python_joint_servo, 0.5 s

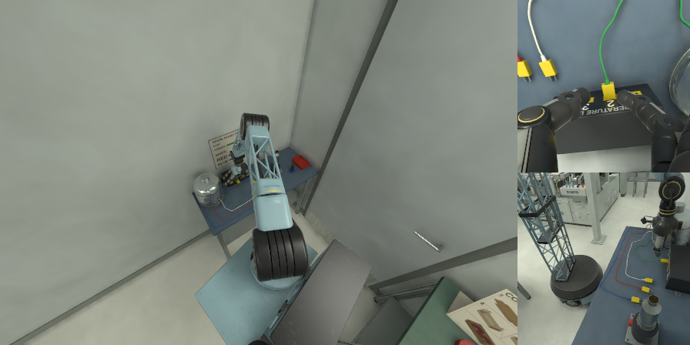R joints 39 77 13 75 -26 27 -78, 723 -394 123, 6 -2 -100, 42 91 0, 36, tips 0 -31 176, 30 125 157, 0 28 178, -30 125 157. Torso joints 918. Camera -6 147 1217, 45 -48 -75, -72 -69 0
arm.servo_j([0.680, 1.349, 0.221, 1.310, -0.457, 0.465, -1.364])
arm.gripper.move(0.036)
arm.move_thumb(0.000, -0.031, 0.176)
arm.move_index(0.030, 0.125, 0.157)
arm.move_middle(0.000, 0.028, 0.178)
arm.move_ring(-0.030, 0.125, 0.157)
torso.move(0.918)

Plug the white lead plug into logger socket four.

arm.servo_j([0.606, 1.328, 0.027, 1.314, -0.041, 0.440, -0.585])
arm.move_thumb(0.000, -0.030, 0.176)
arm.move_index(0.030, 0.124, 0.158)
arm.move_ring(-0.030, 0.124, 0.158)
